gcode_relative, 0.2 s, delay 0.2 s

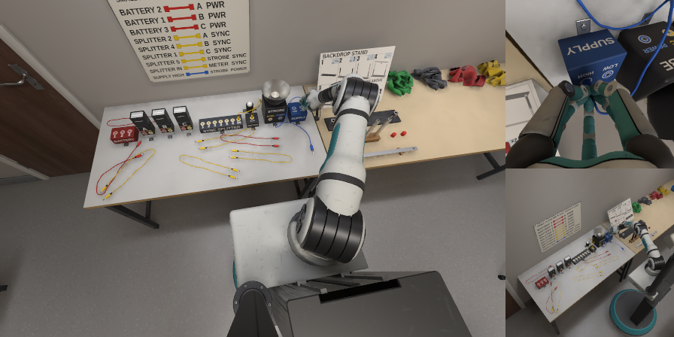R 783 -244 861, 52 30 -80, 70 39 60, 6, tips 0 -9 144, 10 -4 145, 9 9 146, -8 8 145, -10 -3 145. Base. Camera 4 175 1741, 44 -7 -90, -17 -99 0

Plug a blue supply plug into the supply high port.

G91 G1 X0.4 Y-0.3 Z-0.4 A0.0 B0.0 C0.0 S33.1
M100 (thumb) 0.0 -5.1 1.8
M100 (index) 9.5 -3.5 2.6
M100 (middle) 5.3 7.5 2.8
M100 (ring) -5.6 7.4 2.9
M100 (little) -8.1 -3.0 2.8
